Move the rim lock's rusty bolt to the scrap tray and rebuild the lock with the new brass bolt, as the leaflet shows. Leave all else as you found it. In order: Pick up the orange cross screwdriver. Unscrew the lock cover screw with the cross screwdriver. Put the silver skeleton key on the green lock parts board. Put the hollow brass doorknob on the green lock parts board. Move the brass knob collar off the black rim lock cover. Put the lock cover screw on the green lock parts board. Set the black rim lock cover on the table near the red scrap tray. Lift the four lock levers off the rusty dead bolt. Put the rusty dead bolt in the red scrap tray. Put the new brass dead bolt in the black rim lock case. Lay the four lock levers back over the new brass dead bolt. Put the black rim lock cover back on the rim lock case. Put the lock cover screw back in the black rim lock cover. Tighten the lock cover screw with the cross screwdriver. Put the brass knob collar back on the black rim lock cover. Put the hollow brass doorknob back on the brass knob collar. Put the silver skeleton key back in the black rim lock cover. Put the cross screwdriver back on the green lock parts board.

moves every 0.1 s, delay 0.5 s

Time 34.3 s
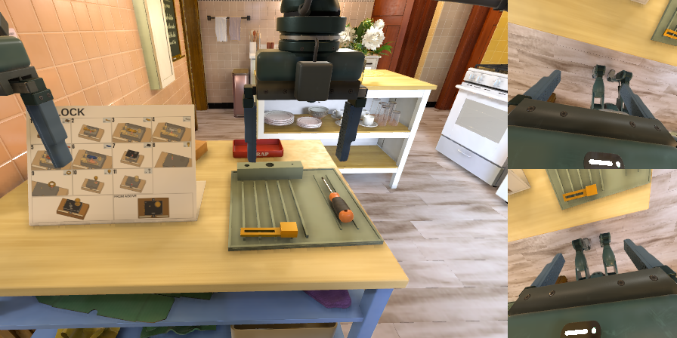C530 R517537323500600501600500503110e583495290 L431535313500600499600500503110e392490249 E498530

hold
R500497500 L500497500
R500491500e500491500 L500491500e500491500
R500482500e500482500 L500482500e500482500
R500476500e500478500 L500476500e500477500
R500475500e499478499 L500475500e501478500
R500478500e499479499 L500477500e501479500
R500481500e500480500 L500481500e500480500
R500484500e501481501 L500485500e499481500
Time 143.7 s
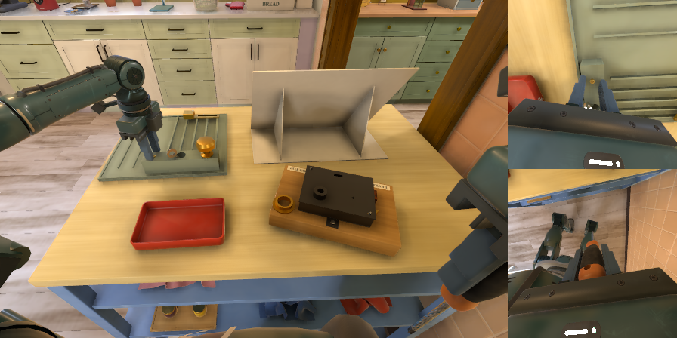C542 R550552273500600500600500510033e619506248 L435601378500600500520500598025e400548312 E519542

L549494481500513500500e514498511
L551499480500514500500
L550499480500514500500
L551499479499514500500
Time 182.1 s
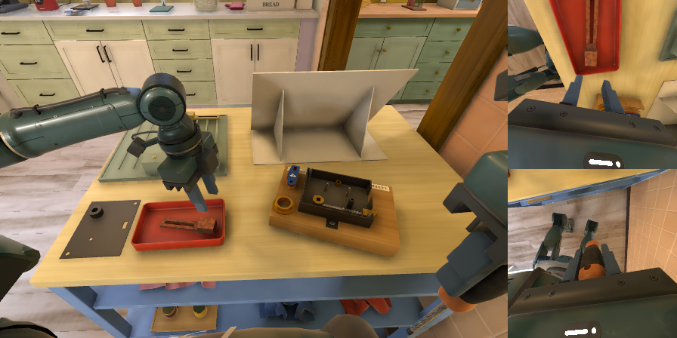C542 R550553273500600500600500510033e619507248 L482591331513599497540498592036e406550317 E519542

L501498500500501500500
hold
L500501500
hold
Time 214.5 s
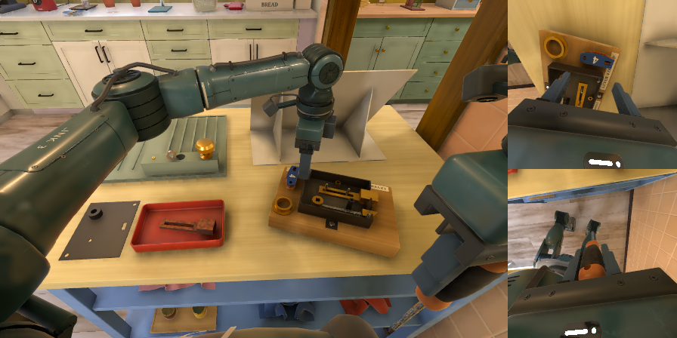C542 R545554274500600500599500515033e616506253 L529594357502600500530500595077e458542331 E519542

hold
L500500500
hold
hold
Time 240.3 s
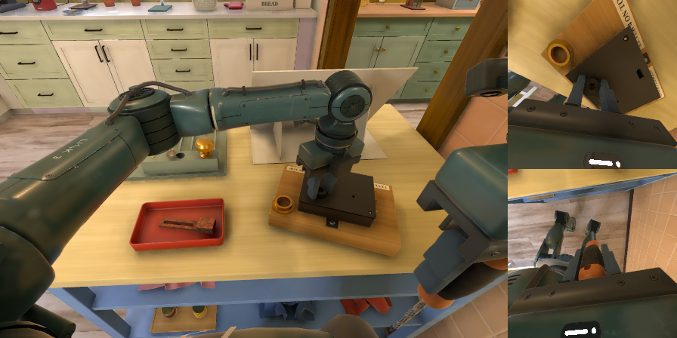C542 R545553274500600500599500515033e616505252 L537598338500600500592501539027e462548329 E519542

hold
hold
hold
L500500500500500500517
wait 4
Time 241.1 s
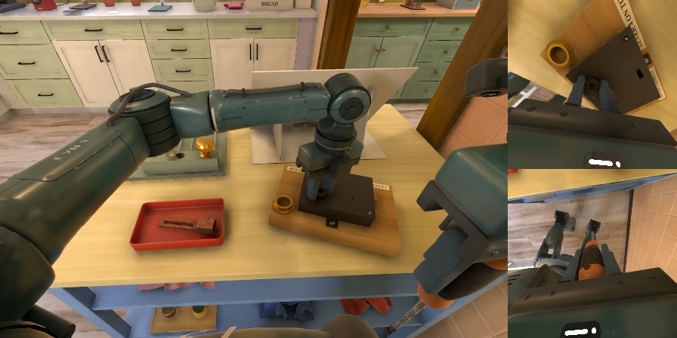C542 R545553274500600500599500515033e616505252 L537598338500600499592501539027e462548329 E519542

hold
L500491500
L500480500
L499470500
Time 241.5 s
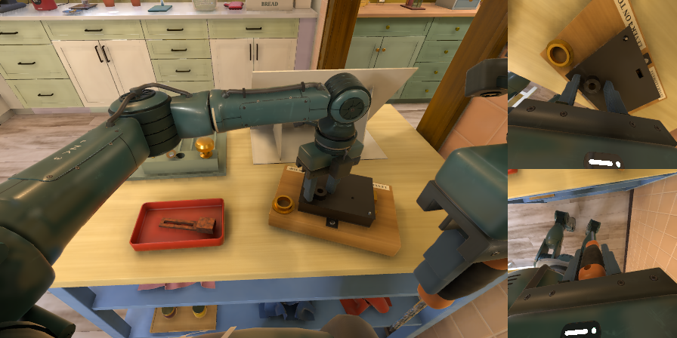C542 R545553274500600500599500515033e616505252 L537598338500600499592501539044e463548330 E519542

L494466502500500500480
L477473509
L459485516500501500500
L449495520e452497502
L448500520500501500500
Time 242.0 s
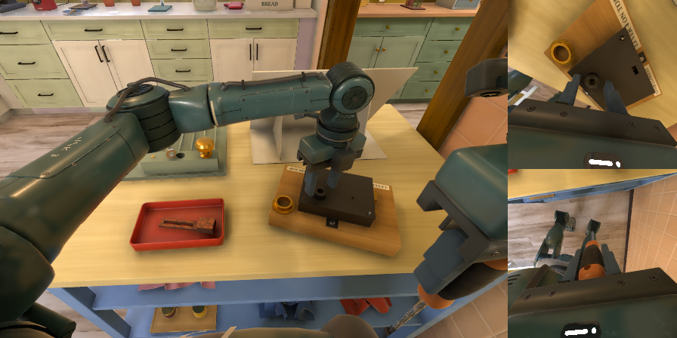C542 R545553274500600500599500515033e616505252 L536591338500600499592500539044e463545330 E519542

L450501520
L450502520500501501500
L449502520500502501500
L449501520
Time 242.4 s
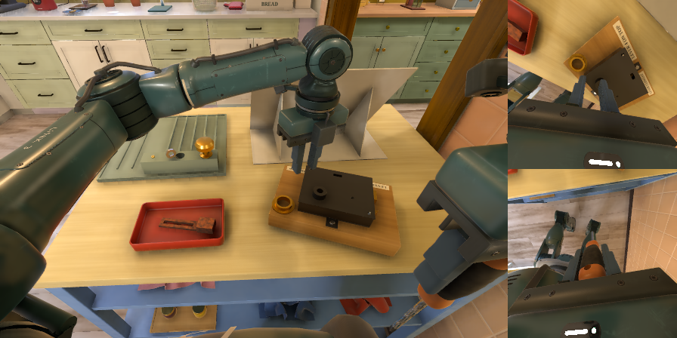C542 R545553274500600500599500515033e616505252 L521583344500600500592500538024e449541331 E519542

L450501520500501500500
L449501520e465498486
L449501520500501501500e469495486
L450501520
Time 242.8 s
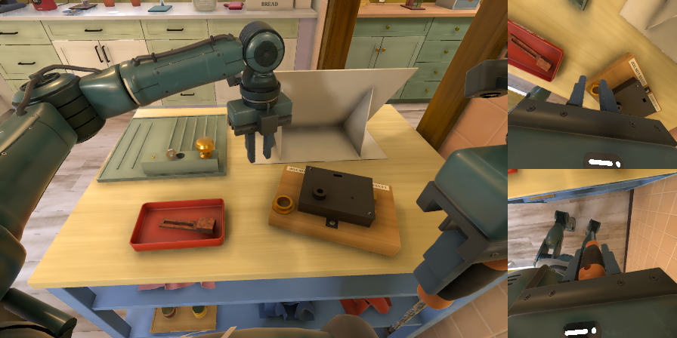C542 R545553274500600500599500515033e616505252 L499584353500600500593500536024e429543328 E519542

L450502520500501500500
L449501520500501500500
L449501520
L450503520500501501500
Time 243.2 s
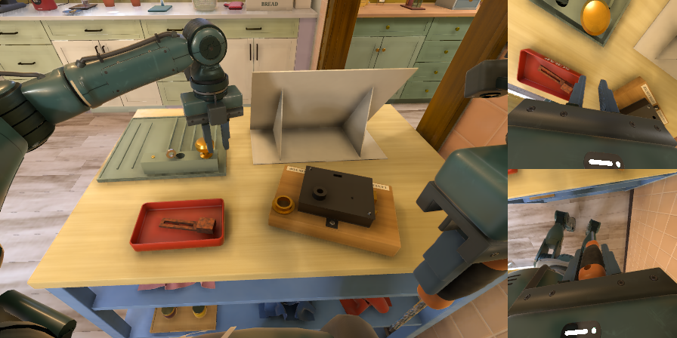C542 R545553274500600500599500515033e616505252 L477584361500600500594500535024e414542322 E519542

L452508519
L457514517500501500500
L472523511
L488530505
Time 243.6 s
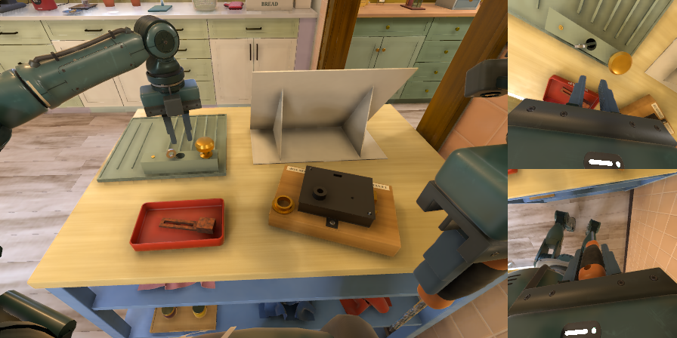C542 R545553274500600500599500515033e616505252 L454584370500600500594500533024e404542316 E519542

L497527502e498503498
L500518501e499500499
L500508500e500502500
hold
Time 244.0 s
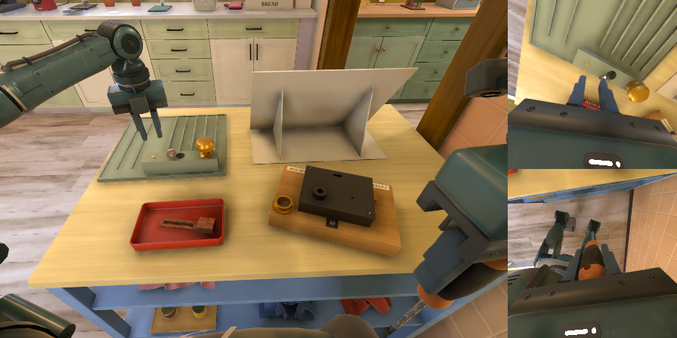C542 R545553274500600500599500515033e616505252 L437591377500600499595500532024e400544313 E519542

hold
L501500500
hold
hold
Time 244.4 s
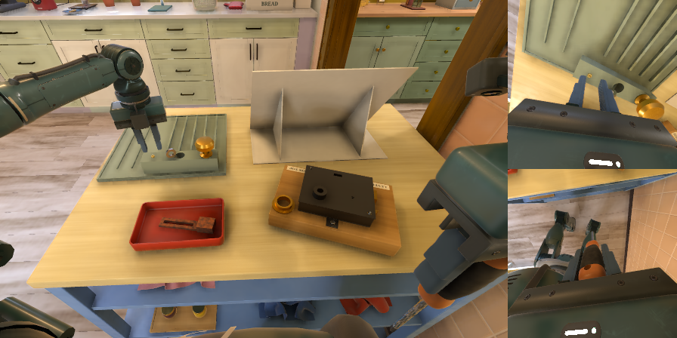C542 R545552274500600500599500515033e616505252 L436599378500600500595500532024e399545312 E519542

hold
L499501500
L498503500
L497504499500499500500
L497504499
L498504500
L499505500
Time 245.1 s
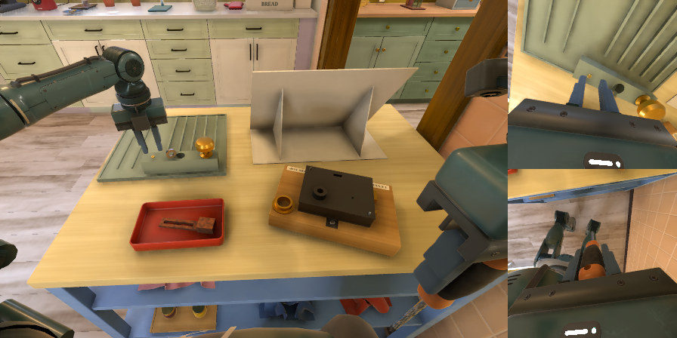C542 R545553274500600500599500515033e616505252 L436599378500600500595500532024e399545312 E519542

L499505500
L500505500
L500504500
L500505500
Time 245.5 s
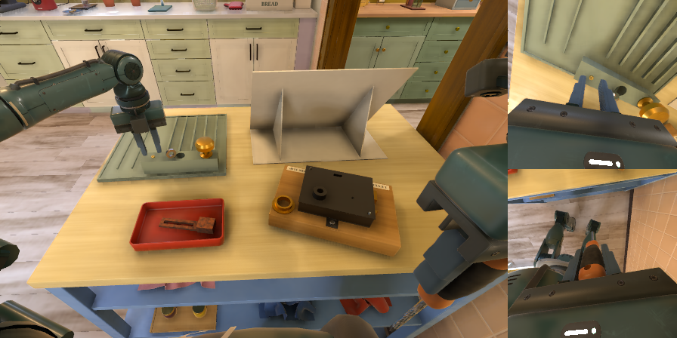C542 R545553274500600500599500515033e616505252 L435601378500600500594500533024e399546312 E519542

L500505500
L500505500
L500503500
hold
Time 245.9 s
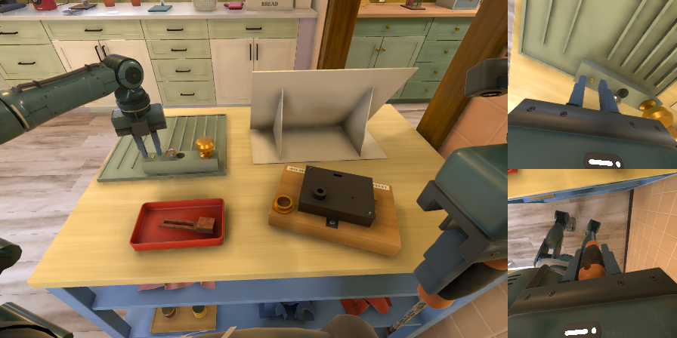C542 R545553274500600500599500515033e616505252 L435603378500600500594500533024e399547312 E519542

L500501500500500500475
hold
L500500500
hold
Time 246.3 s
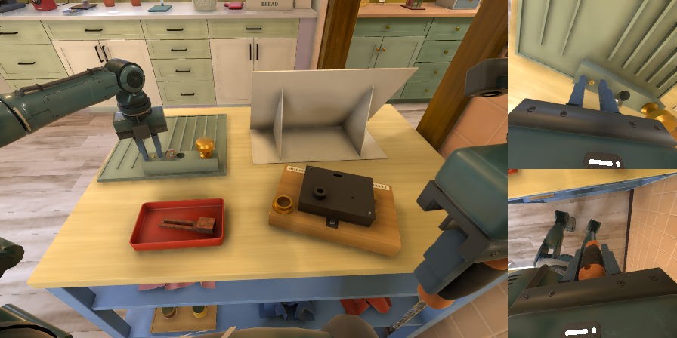C542 R545553274500600500599500515033e616505253 L435605378500600500594500533024e399547312 E519542

hold
hold
hold
hold
L500494500
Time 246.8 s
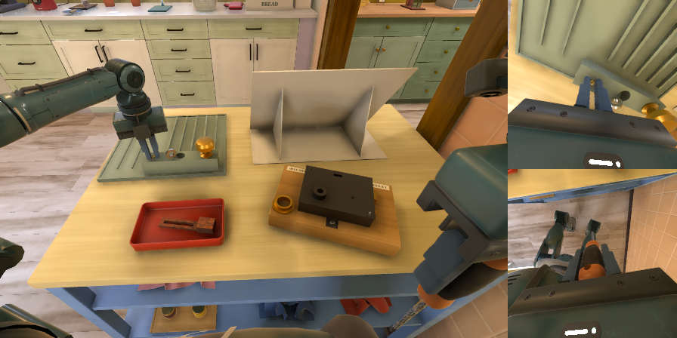C542 R545553274500600500599500515033e616505252 L435605378500600500594500533008e399547312 E519542

L500485500
L500475500
L501469499
L508461497
L518458494500499500500
L533470488500494500500
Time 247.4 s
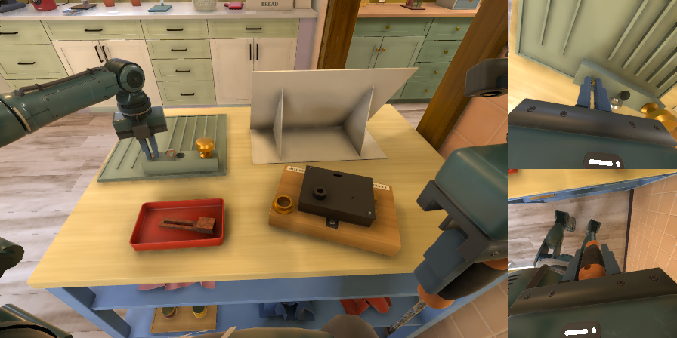C542 R545553274500600500599500515033e616505252 L435603378500600500594500533007e399546312 E519542

L545487484500488500500
L551497483499487500500e516499512
L551500482499489500500e518498513
L551500482500489500500e521499514
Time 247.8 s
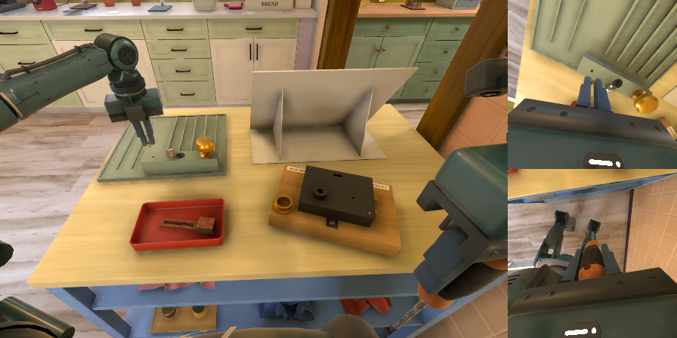C542 R545553274500600500599500515033e616505252 L437588377500600500594500533007e400542313 E519542

L552500482500489499500e523503514
L551500482500489499500e525500514
L552500482500489499500e530500515
L551499483500489499500
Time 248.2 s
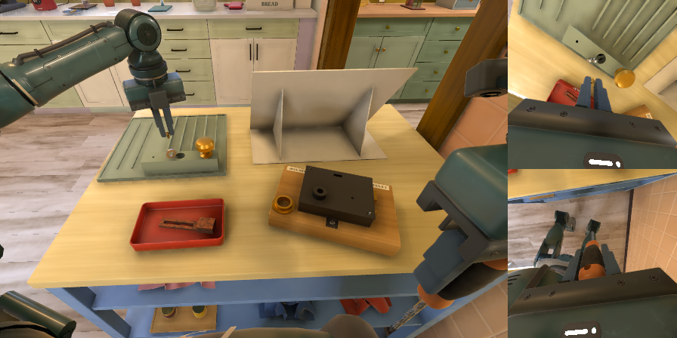C542 R545553274500600500599500515033e616505253 L456583370500600500588501547007e406542318 E519542

L551501482500489500500
L552501481500489500500
L552500481500489499500
L551500482500489499500
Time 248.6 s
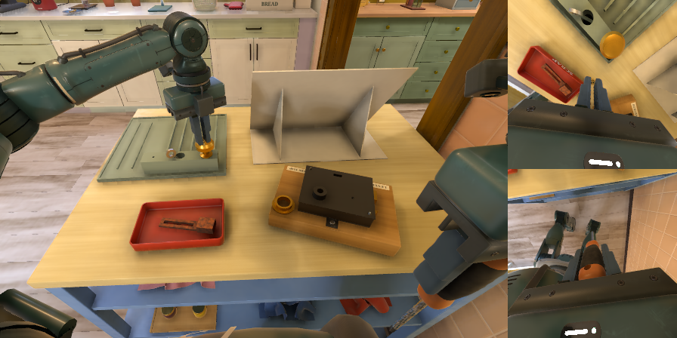C542 R545553274500600500599500515033e616505252 L479582362500600500579500561007e418542324 E519542

L552500482500489500500e542496505
L551500483500489500500
L551500482500489499500
L550501482500490499500
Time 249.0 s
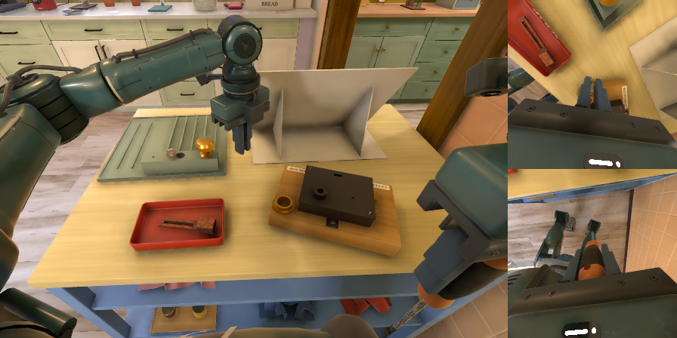C542 R544552274500600500599500515033e616505252 L502582354499600500568501574007e435542330 E519542

L550500482500490499500
L550502482500488500500
L547506484500488500500e543496488
L535515488501492499500
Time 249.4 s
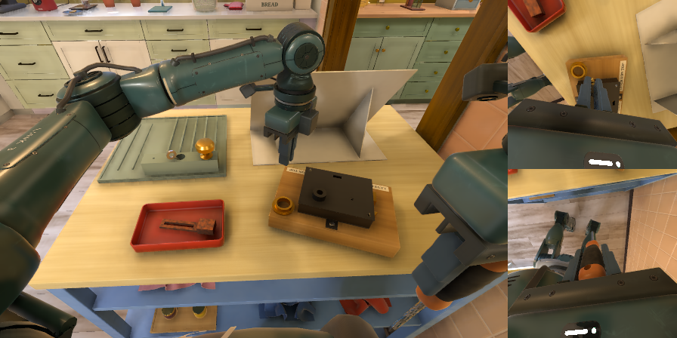C542 R545554274500600500599500515033e616505253 L524584346499600500554501584007e455543331 E519542

L519523494
L508523497
L502517500
L500509500
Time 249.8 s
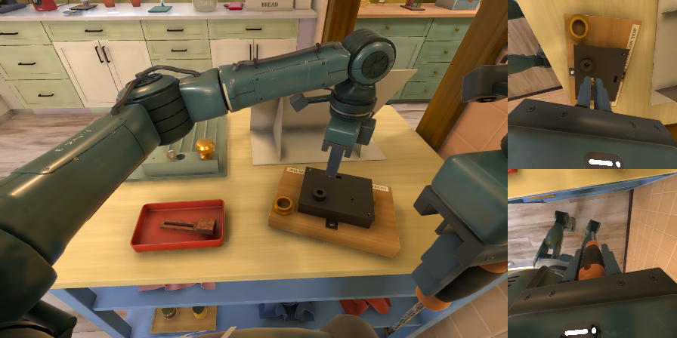C542 R545553274500600500599500514033e616506253 L546584338499600499539501592007e476541326 E519542

L499503500
hold
hold
hold
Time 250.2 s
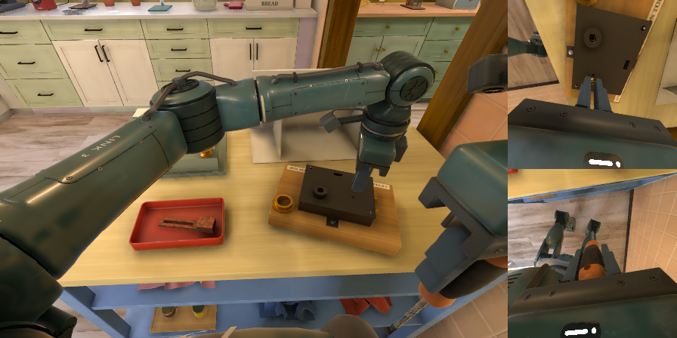C542 R545552274500600500599500515033e616505252 L554591335500600500535500594007e480544325 E519542

hold
hold
L500501500
L501503501
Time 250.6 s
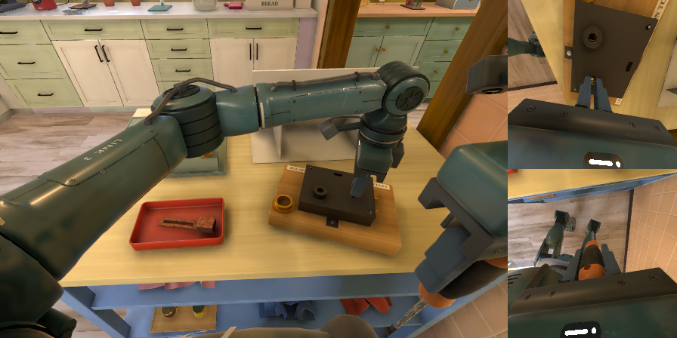C542 R545552274500600500599500515033e616505252 L554593335500600500535500594007e480545325 E519542

L501505501500500501500
L501505500
L501505500
L500505500
L500505500
L500505500
L500505500
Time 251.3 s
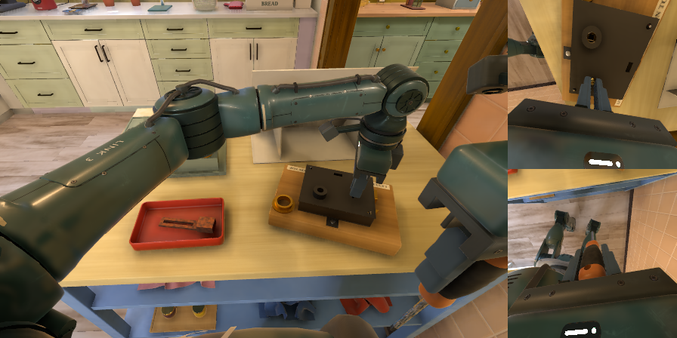C542 R545552274500600500599500515033e616505252 L554595335499600500535500594007e481545324 E519542

L500505500
L500503500
L500500500
hold
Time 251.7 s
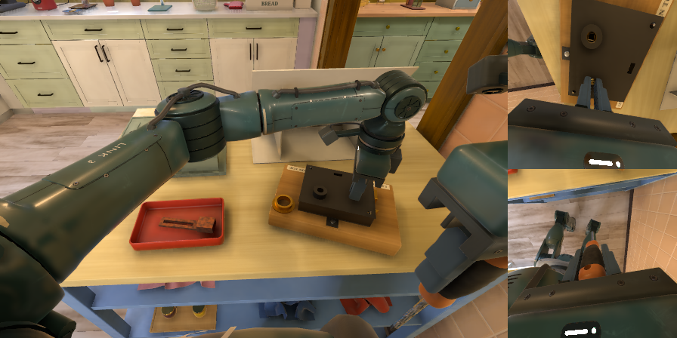C542 R545552274500600500599500515033e616505252 L554597335500600500535500594007e481546324 E519542

hold
hold
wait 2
L500500500499522500500
L500500500499544500500
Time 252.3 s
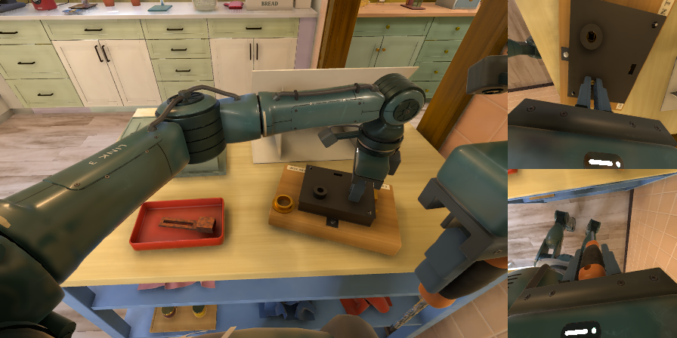C542 R545552274500600500599500515033e616505252 L554597335500600500535500594007e481547324 E519542

L500500500500552500500
L500501500500553500500e499495501
L500501500500553500500
L500501500500552501500
L500501500500553501500
L501501500500553500500
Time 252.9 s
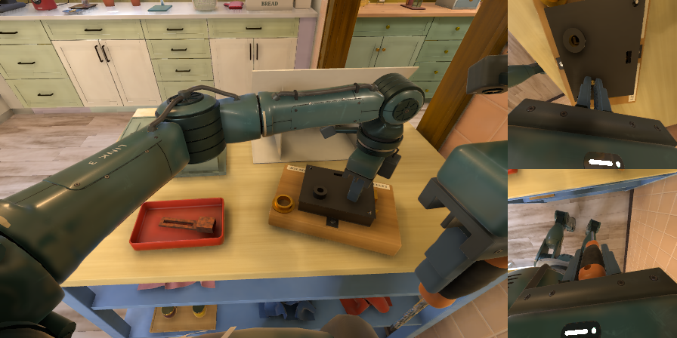C542 R545552274500600500599500515033e616505252 L554597335500600500577500564007e480547324 E519542

L501501500500553500500e500497500
L501501500500552500500
L501501500500552500500
L501501500500553500500
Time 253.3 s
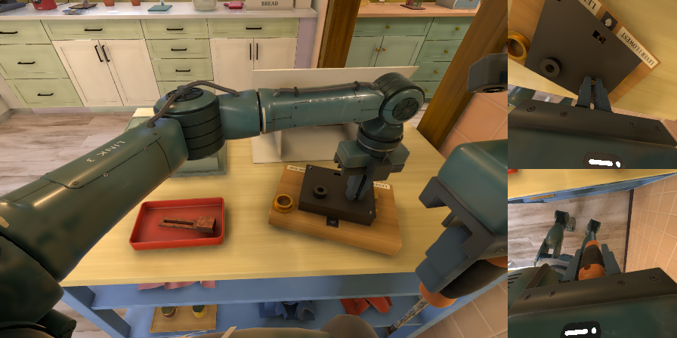C542 R545552274500600500599500515033e616505252 L554597335500600500600500490007e480545325 E519542

L501501500500554500500e500498500
L501501500500553500500
L501501500500552500500
L501501499500553500500
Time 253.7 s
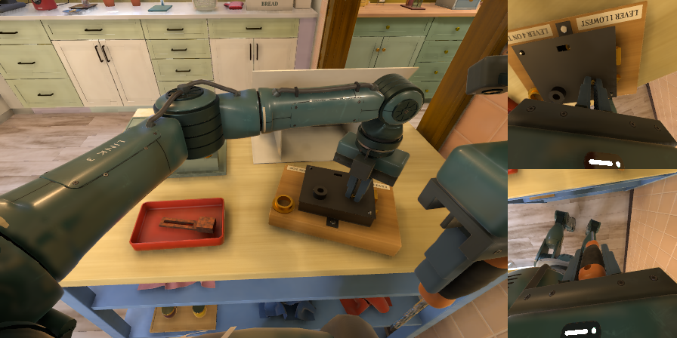C542 R545552274500600500599500515033e616505252 L554598335500600500563500422007e480545325 E519542

L501501499500553500500e500498500
L501501499500553500500
L501501499500553500500
L501501499500552500500
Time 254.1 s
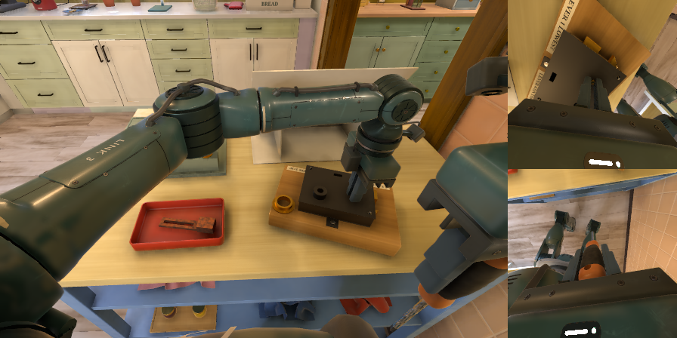C542 R545552274500600500599500515033e616505252 L554598336500600500488500401007e480545325 E519542

L501501499500553500500e500498500
L501501499500553500500
L501501499500553501500
L501501499500553501500
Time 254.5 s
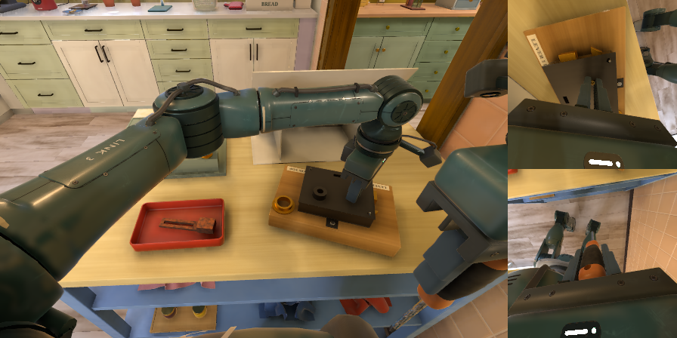C542 R545553274500600500599500515033e616505252 L554598336500600500421500439007e480544325 E519542

L501501499500553500500e500497501
L501501499499554500500
L500501499499552500500
L500501499500550500500
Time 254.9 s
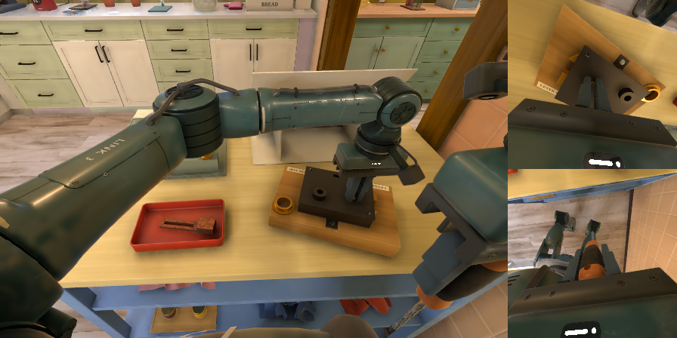C542 R545553274500600500599500515033e616505253 L554599336500600500401500514007e480544325 E519542

L500501499500531500500
L500501499500510500500
L500501499500502500500
hold
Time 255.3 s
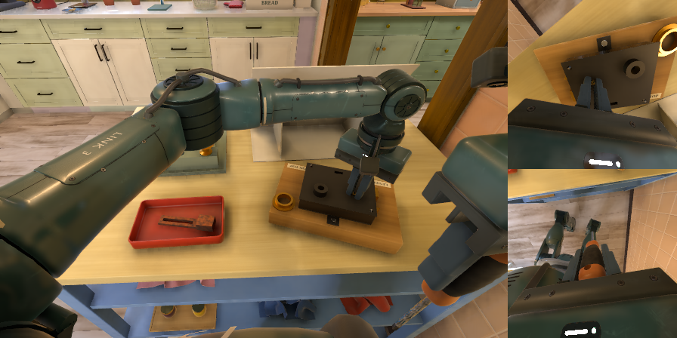C542 R545550274500600500599500515033e616504252 L554596336500600500440500580007e480541325 E519542

hold
L500501499500499500517
hold
hold
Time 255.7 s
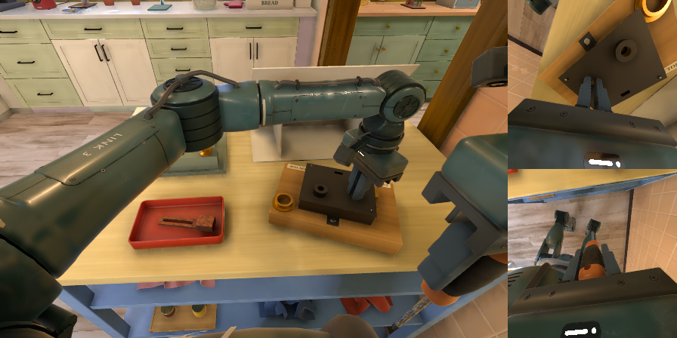C542 R545551274500600500599500515033e616504252 L554596336500600500465500594007e480542325 E519542

hold
hold
hold
L500491500
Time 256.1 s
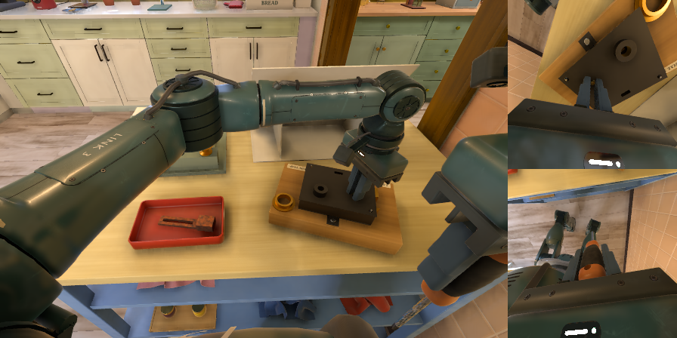C542 R545551274500600500599500515033e616504252 L554597335500600500465500594018e480542325 E519542

L499482500500499500500
L497472499500495500500
L494468498500491500500
L487475496500491500500
L480485493500489500500
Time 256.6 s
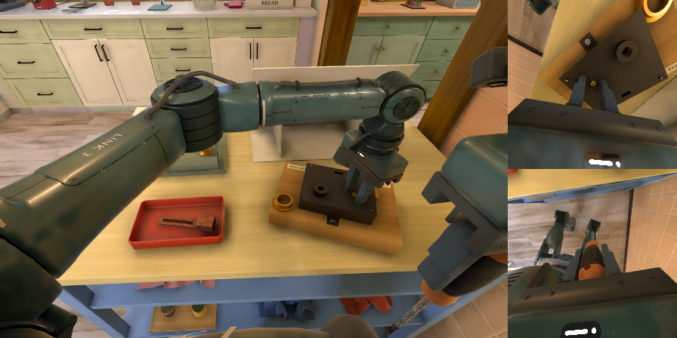C542 R545551274500600500599500515033e616504252 L554595335500600500464500593024e480541325 E519542

L476493491499481500500
L474495490499471500500e475495507
L470496489500467500500
L467496488500466500500
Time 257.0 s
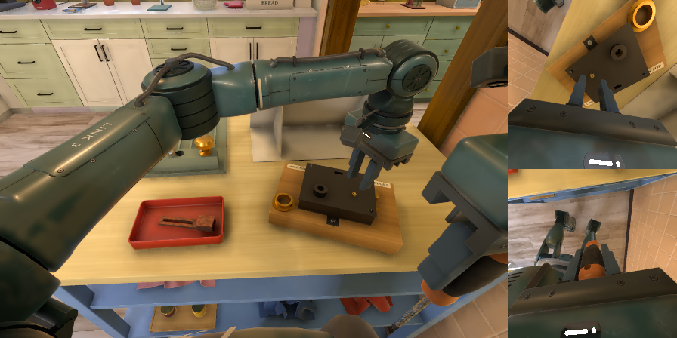C542 R545551274500600500599500515033e616504252 L551583334500600500455500589024e477536326 E519542

L465496487500466500500
L465497487499466500500
L466497487499466500500
L465497487499465500500
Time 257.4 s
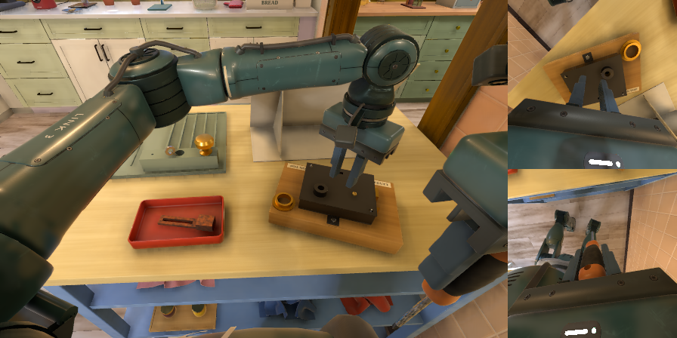C542 R545550274500600500599500515033e616504252 L540580330500600500425500566024e465533329 E519542

L466496488500466500500e469494498
L466496488500466500500
L465496487499466500500
R500500501 L465496487499466500500
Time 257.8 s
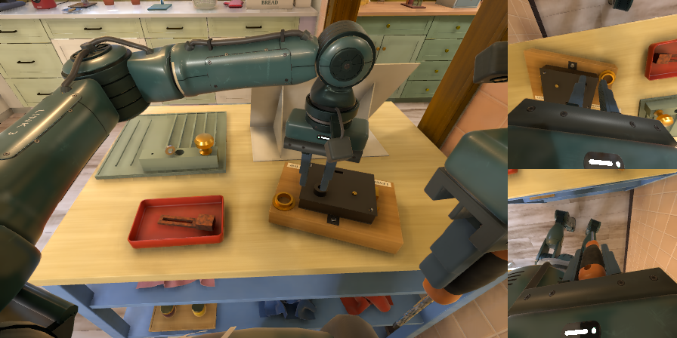C542 R545550274500600500599500515033e616504252 L524578324500600500402500520024e450534331 E519542

R501499508 L467496488500467500500
R503499517500499500500 L471497489500471501500
R504498530 L478498492499478501500
R505497540500498500500e494503513 L485499495499485500500
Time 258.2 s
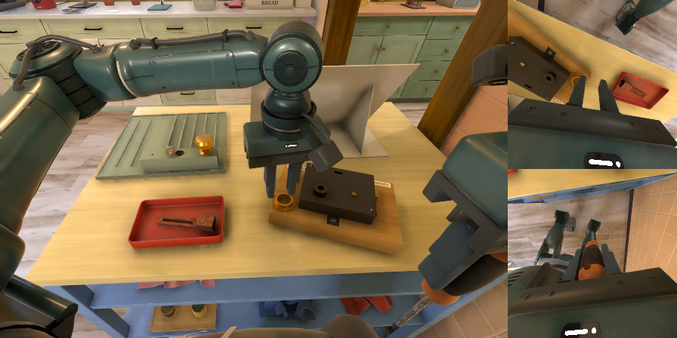C542 R545550274500600500599500515033e616504252 L509577319501600500405501469024e435533329 E519542

R507497547e491503515 L492499497499492500500
R507497548501498500500e490504516
R508498550501498500500e488505518
R507497551501498499500e485503519
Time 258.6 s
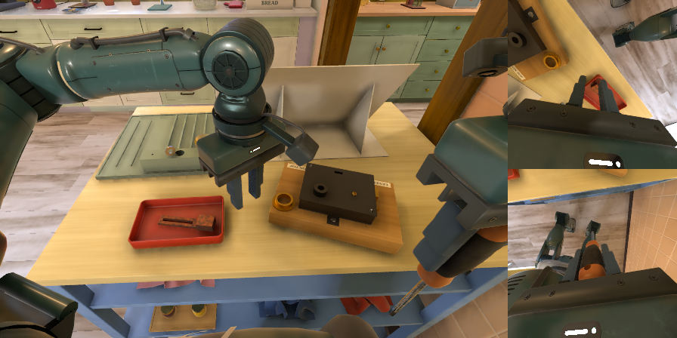C542 R546550281499600500599501515033e615506255 L497575314500600500426500433024e424532326 E519542

R507497551501497499500e482502519
R507497550501497500500
R507498550501498500500
R507501547501498500500
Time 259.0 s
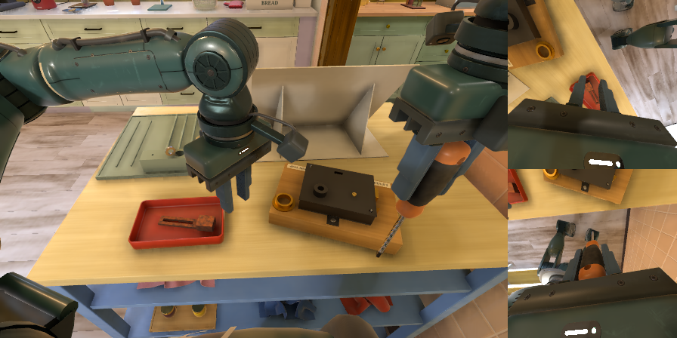C542 R549549302499600499598501518033e610508262 L495576313500600500431500427024e421532325 E519542

R505509535
R503517522
R501517510
R500513503
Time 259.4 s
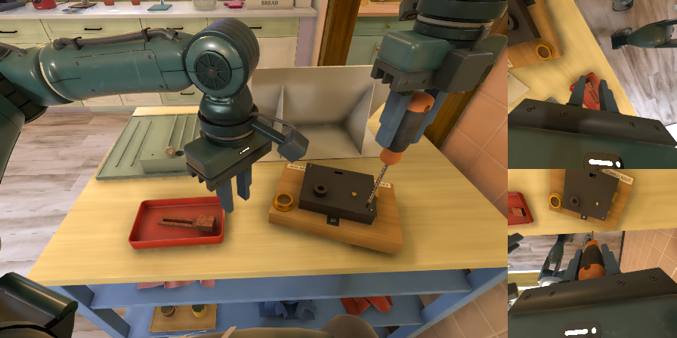C542 R552548324500600499598501522033e602510271 L495575313500600499431499428024e422532325 E519542

R500507500
hold
hold
hold
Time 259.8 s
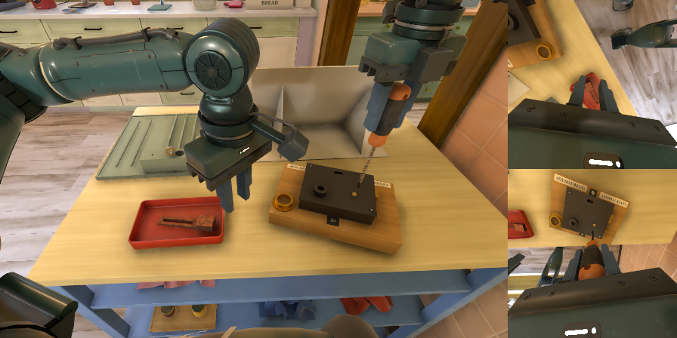C542 R554554335500600500597500523033e598513276 L495575313500600499431499428024e422532325 E519542

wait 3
R500500501
R502501502
R503503503
R503503503
R502503503
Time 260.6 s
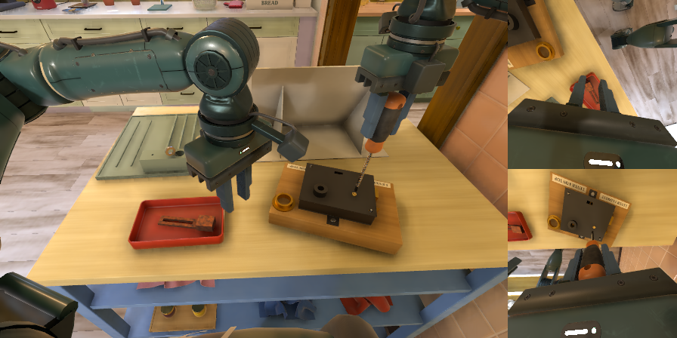C542 R554555335500600500597500523033e598514276 L495575313500600499431499428024e422532325 E519542

R501504502
R501504502
R501505501
R500505501
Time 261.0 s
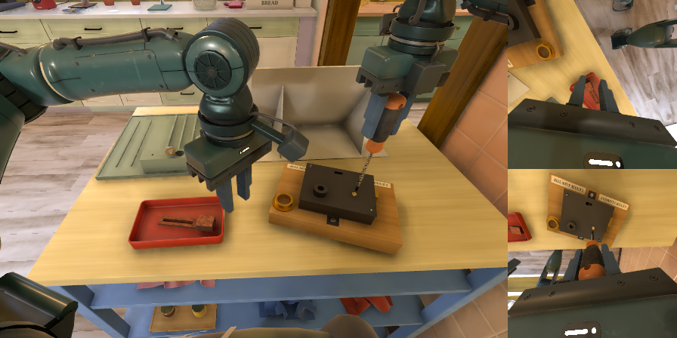C542 R555556336500600500597500523033e598515276 L495575313500600499431499428024e422532325 E519542

R500505501
R500505501
R500505501
R500505502
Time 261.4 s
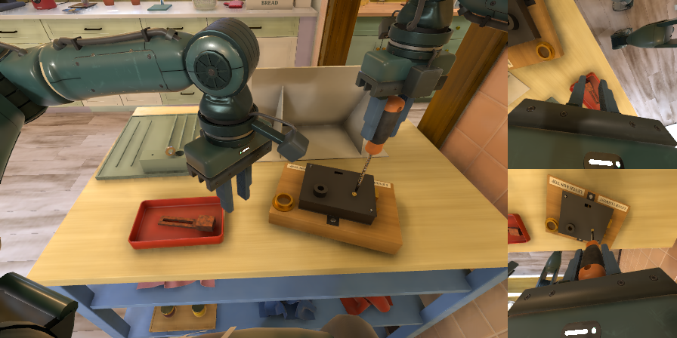C542 R555558337500600500597500523033e598516277 L495575313500600499431499428024e422532325 E519542

R500500500
hold
hold
hold
